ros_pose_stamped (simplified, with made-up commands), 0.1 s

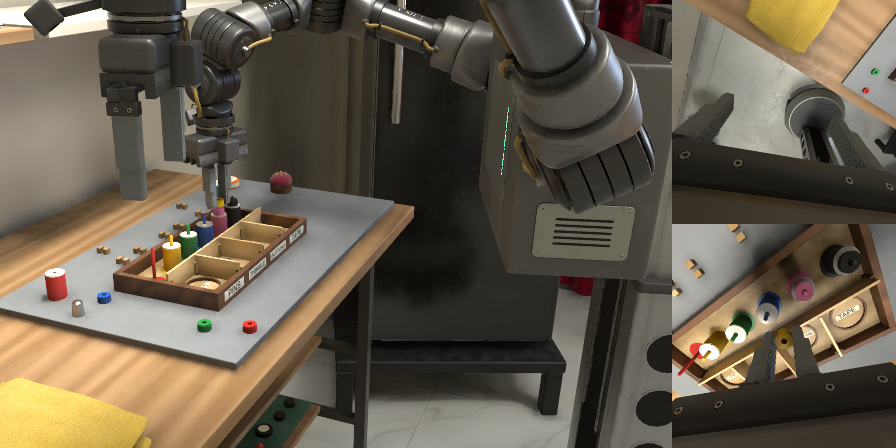R 589 -186 114, -1 0 -100, -58 -81 1, 20. L 499 405 352, 0 0 -100, 0 -100 0, 110. Camera 284 1044 549, 7 -93 -36, -100 -8 2
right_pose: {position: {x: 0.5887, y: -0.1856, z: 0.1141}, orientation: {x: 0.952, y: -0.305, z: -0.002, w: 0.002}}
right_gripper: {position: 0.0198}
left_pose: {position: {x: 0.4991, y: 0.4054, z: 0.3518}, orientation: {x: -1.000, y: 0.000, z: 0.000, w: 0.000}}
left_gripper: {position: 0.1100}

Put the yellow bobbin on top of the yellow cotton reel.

right_pose: {position: {x: 0.6154, y: -0.1324, z: 0.1169}, orientation: {x: 0.952, y: -0.305, z: 0.000, w: 0.000}}
right_gripper: {position: 0.0003}
left_pose: {position: {x: 0.4990, y: 0.4052, z: 0.3519}, orientation: {x: -1.000, y: 0.000, z: 0.000, w: 0.000}}
